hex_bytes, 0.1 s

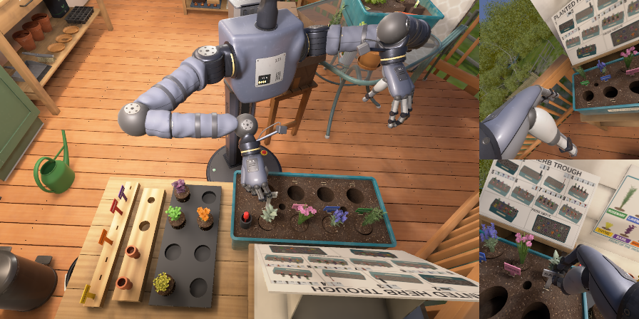R 110 684 350, 34 91 -23, -8 -22 -97, 0, tips 15 39 124, 24 51 126, 6 53 125, -10 42 56, -22 42 51. L 441 507 548, 0 100 0, -41 0 91, 96, tips 15 12 123, 21 -106 124, 4 -106 125, -13 -107 122, -28 -104 102. Base. Camera 1699, 3 82 57, 100 -4 0

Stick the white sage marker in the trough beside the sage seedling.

7F17FC82D800800800FFF800800800800800800800800800800800800800800800800800800800800800000800800800800800800800800800800800800800800800800800800
